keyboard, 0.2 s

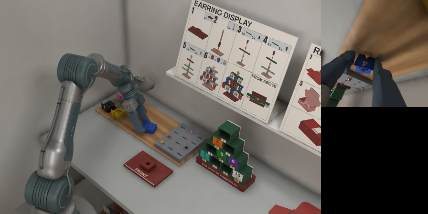R -63 1253 1470, 43 89 -15, 31 1 95, 50. Base. Camera 1277, 0 62 78, 100 0 0

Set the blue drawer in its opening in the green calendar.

> r1 x9
